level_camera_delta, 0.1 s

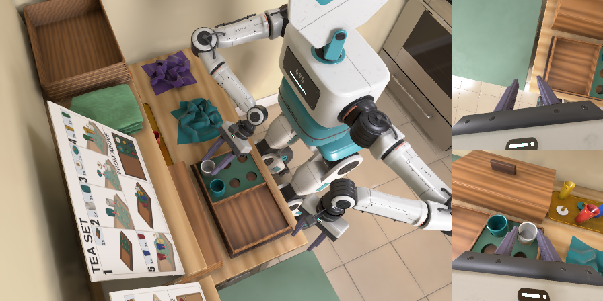R -30 1161 595, -61 69 -38, -53 0 85, 52. L 260 1071 301, -19 97 -18, -69 0 72, 50. Base. Camera 1230, 2 87 49, 100 -3 0

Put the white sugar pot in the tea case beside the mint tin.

R500500500500500500511 L500500500 B500500500
